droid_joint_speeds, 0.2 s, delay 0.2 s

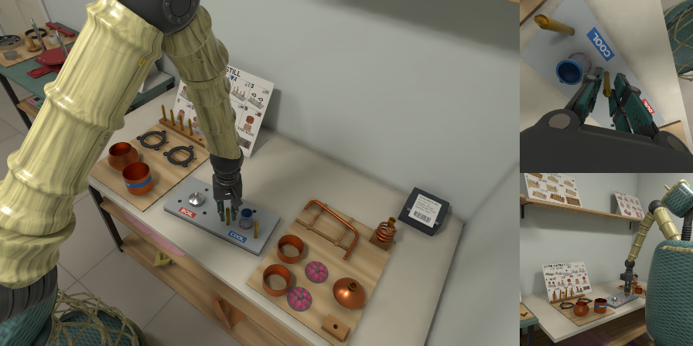R joints 146 16 -9 128 -25 -17 -27, 555 -358 88, 0 1 -100, -57 82 1, 21. Torso joints 589. Base. Camera 30 -694 913, 63 28 -72, 46 -89 5

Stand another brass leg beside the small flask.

[0.17, -0.09, 0.26, -0.15, 0.13, -0.38, 0.02, 0.75, -0.001, 0.000, 0.000, 0.00]
